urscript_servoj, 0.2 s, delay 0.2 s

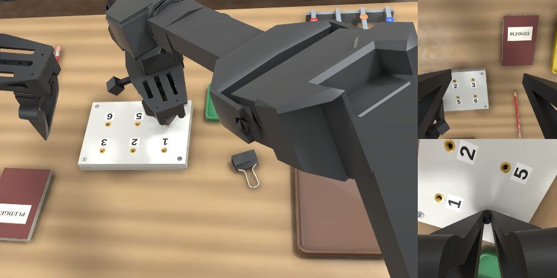R joints 45 34 78 -1 69 105, 413 -127 32, 0 -2 -100, 87 50 -1, 6. L joints 65 39 42 0 100 64, 284 -11 170, 0 0 -100, 2 100 0, 66. Camera -2 -323 592, 55 19 -81, 18 -98 -11
servoj([0.7774, 0.5865, 1.3572, -0.0188, 1.2113, 1.8345]) # right
rq_move(234) # right
servoj([1.1338, 0.6797, 0.7255, 0.0046, 1.7380, 1.1103]) # left
rq_move(0) # left

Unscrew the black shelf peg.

servoj([0.7789, 0.5864, 1.3571, -0.0202, 1.1997, 0.9416]) # right
rq_move(255) # right
